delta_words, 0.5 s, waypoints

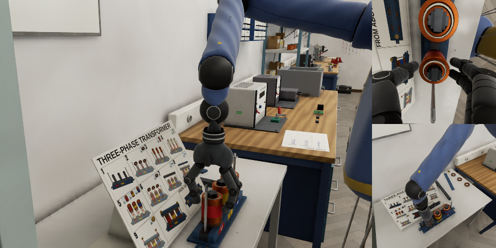R 78 452 854, 1 100 0, 91 0 -41, 69, tips 0 -46 177, 15 45 178, -15 45 178. Base. Camera 551, 0 26 97, 100 -1 0

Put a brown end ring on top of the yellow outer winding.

R left 1 up 66 tipaway 0 open 1t500499500i500501500m500500500 B500500500
